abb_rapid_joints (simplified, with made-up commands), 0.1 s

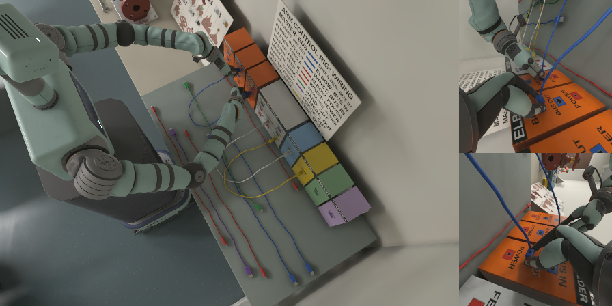R joints 45 22 -43 65 71 -30 -72, 626 -45 912, 75 4 -66, 2 100 8, 5, tips 12 26 105, 14 49 106, 5 37 53. L joints 51 27 -45 70 75 -43 -62, 625 49 959, 70 -3 -71, 3 100 0, 4, tips 13 -28 104, 13 -51 105, 6 -38 53. Torso joints 344. Base. Camera 244 -581 2058, 16 28 -95, 88 -48 1
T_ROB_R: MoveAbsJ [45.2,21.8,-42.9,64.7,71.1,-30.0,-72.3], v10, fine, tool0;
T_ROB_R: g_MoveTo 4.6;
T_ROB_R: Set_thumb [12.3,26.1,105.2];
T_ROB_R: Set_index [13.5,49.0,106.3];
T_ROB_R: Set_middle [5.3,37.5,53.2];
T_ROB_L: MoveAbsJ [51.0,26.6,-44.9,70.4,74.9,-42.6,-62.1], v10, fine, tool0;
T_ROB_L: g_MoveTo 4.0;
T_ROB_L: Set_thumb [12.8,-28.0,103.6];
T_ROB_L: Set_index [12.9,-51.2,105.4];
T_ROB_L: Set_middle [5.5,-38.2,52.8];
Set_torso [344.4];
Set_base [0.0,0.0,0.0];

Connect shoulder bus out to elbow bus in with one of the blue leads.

T_ROB_R: MoveAbsJ [45.2,21.7,-42.9,64.5,71.1,-29.9,-72.4], v10, fine, tool0;
T_ROB_R: g_MoveTo 3.9;
T_ROB_R: Set_thumb [12.3,25.0,105.2];
T_ROB_R: Set_index [13.4,50.1,106.4];
T_ROB_R: Set_middle [5.3,37.4,53.0];
T_ROB_L: g_MoveTo 3.7;
T_ROB_L: Set_thumb [12.8,-27.0,103.6];
T_ROB_L: Set_index [13.0,-52.1,105.4];
T_ROB_L: Set_middle [5.5,-37.7,53.2];
Set_base [0.1,0.0,0.0];
